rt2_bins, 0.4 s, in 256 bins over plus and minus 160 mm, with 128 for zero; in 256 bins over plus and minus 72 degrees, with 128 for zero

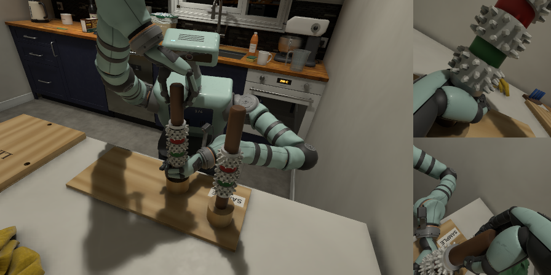R 576 18 1161, -4 1 -100, 9 100 1, 28, tips 13 19 105, 17 59 106, 3 60 105. L 567 -28 956, 0 -99 -16, -100 0 0, 0, tips 19 -52 89, 19 -33 64, 5 -27 62. Base. Camera 1020 103 1360, -84 -2 -54, -8 99 8

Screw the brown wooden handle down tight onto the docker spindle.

0 128 128 128 128 128 128 229 129 143 123 128 117 125 128 123 126 128 128 128 128 128 128 255 128 128 128 128 128 128 128 128 128 128 128 128
